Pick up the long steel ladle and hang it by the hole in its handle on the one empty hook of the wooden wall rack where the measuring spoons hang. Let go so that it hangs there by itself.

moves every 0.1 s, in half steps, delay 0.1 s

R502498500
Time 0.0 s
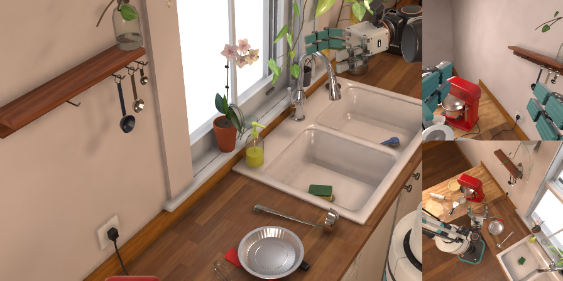C536 R551647537409507459460511591120e620593456

R502502500
R502510498e500510500
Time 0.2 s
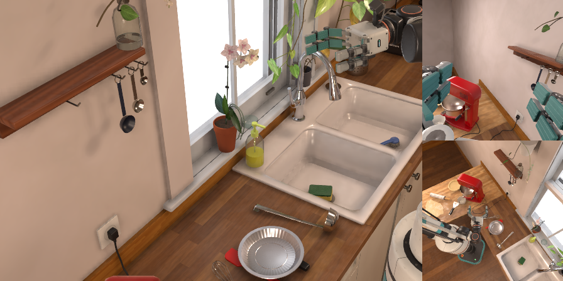C536 R551647537409507459460511591120e620593456

R502518498e500524498
R502528500e500534498
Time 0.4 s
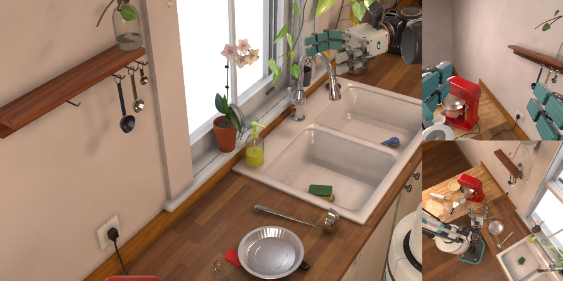C536 R551649537409507459460511591120e620593456

R502538500e500538502
R502546500e499540504
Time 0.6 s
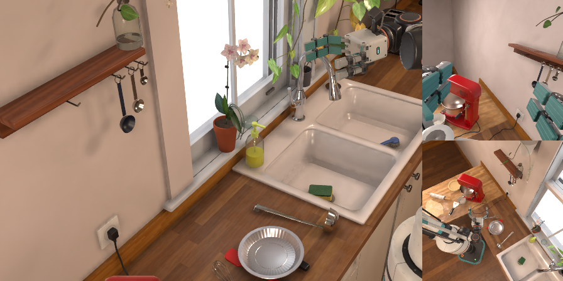C536 R551651537409507459460511591120e620597456

R502546500e499540504
R502540500e500540500
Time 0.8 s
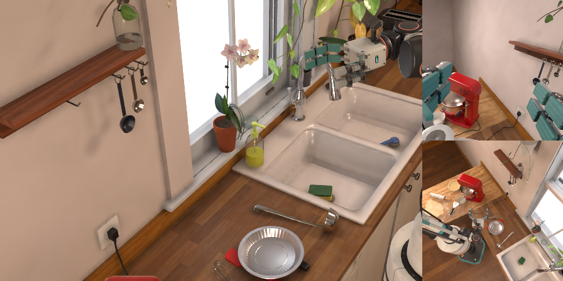C536 R551658537409507459460511591120e620602457

R502540498e500540500
R502538498e500540498
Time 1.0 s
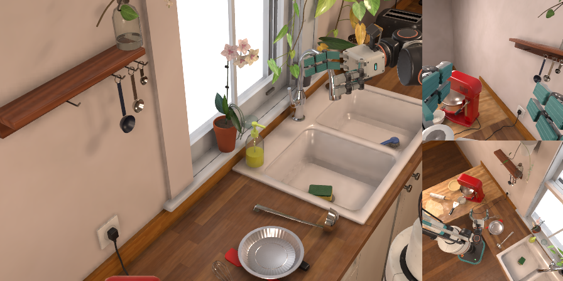C536 R551663537409507459460511591120e620606457

R502536498e500540498
R502538500e500540500
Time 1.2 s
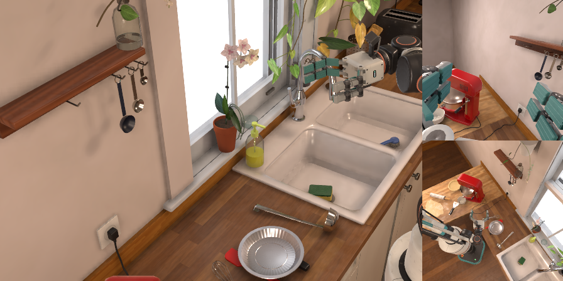C536 R551667537409507459460511591120e620610457

R502538500e500540500
R502538500e500540498
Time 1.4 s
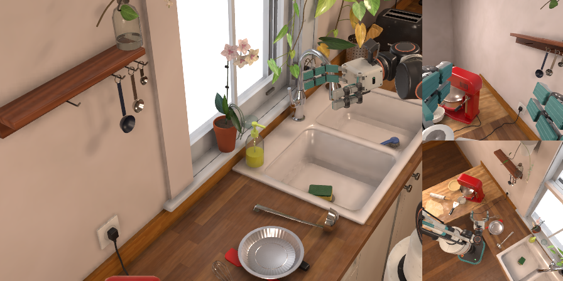C536 R551672537409507459460511591120e620615457

R502538498e500540500
R502536498e500540498
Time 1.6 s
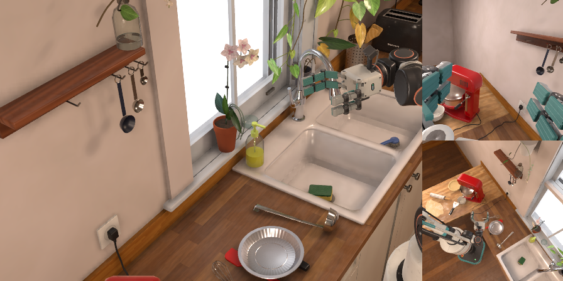C536 R551677537409507459460511591120e620619457

R502536500e500540498
R502536500e500540500
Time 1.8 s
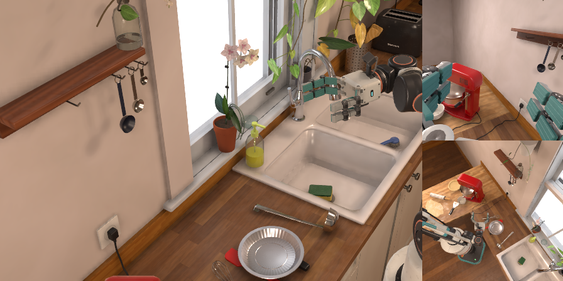C536 R551680537409507459460511591120e620624457

R502538500e500540500
R502536498e500540498
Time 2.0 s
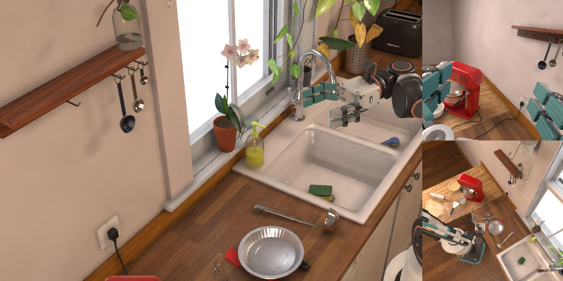C536 R551685537409507459460511591120e620628457

R502538498e500540498
R502538500e500540500
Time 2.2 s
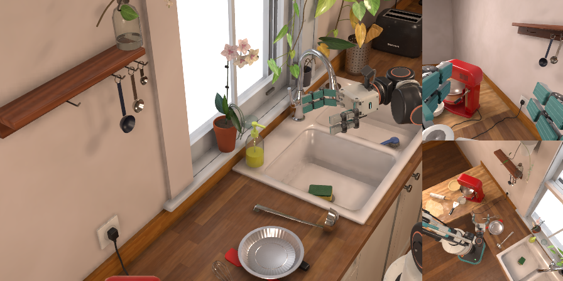C536 R551689537409507459460511591120e620633457

R502536500e500540500
R502532500e501540496
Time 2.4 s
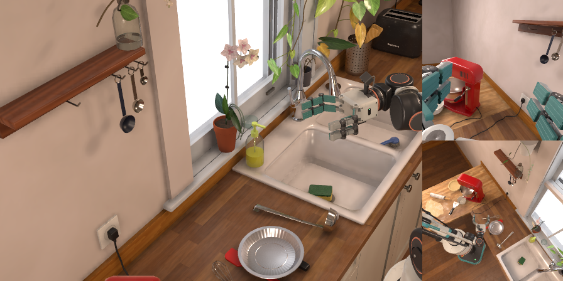C536 R551694537409507459460511591120e620637457

R502524500e500540492
R502512498e501526494
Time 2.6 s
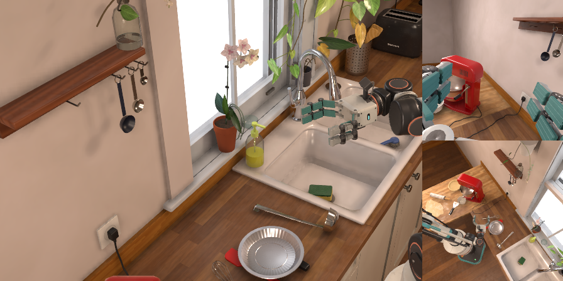C536 R551698537409507459460511591120e620642457

R502504498
hold
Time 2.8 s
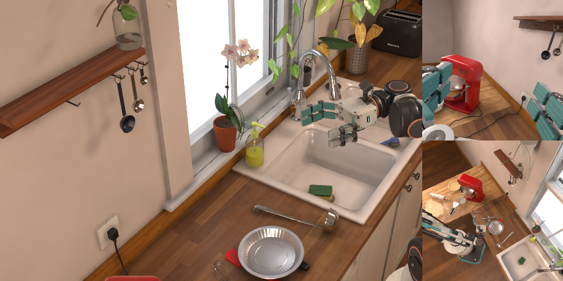C536 R551699537409507459460511591120e620645456

hold
hold
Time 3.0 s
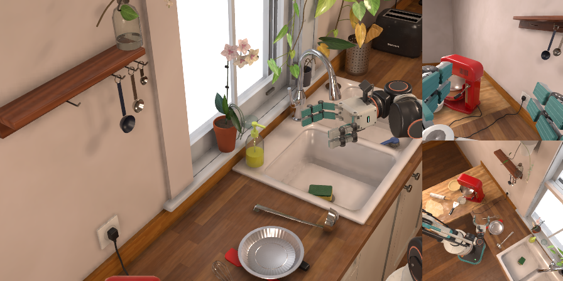C536 R551699537409507459460511591120e620645456

hold
R498516509500498498500
R490538521499498496496
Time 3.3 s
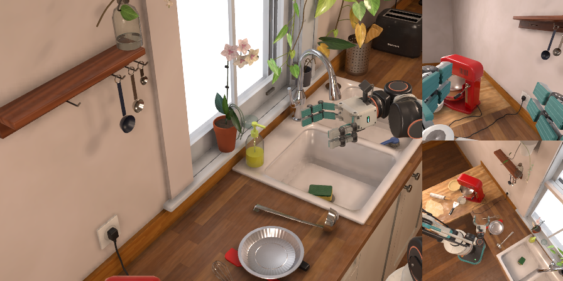C536 R551699537409507459460511591120e620645456

R483554534497498488500
R478566542495500479494
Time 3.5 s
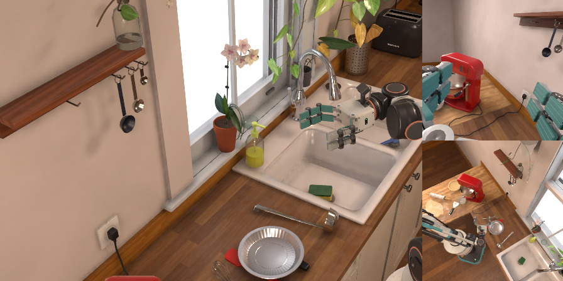C536 R551702538410508458459512590120e620645462

R475576546492502463500
R474582549489506451497
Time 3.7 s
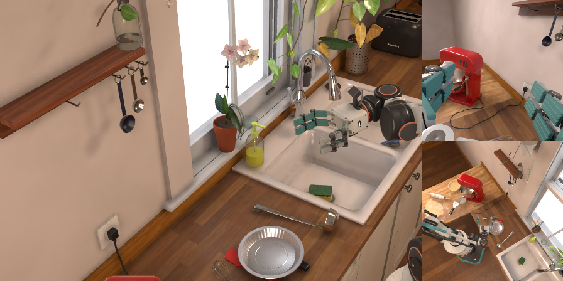C536 R547711544411514457460517590114e619644470

R472582549491508442500
R474582549495508438496
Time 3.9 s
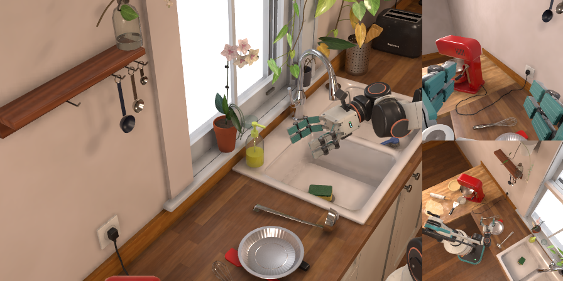C536 R544720549414528458465529589111e617644476

R474582549499510439500
R472584551503512440497
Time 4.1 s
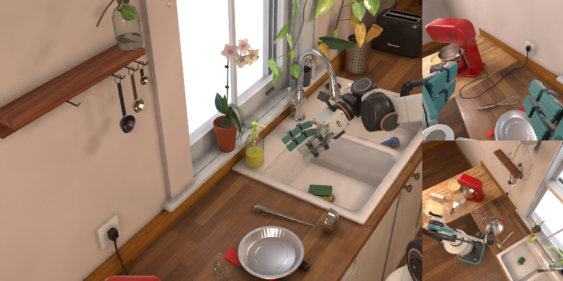C536 R542728554419542458473536589109e616645481

R473586553509512439500
R473588555515512439496
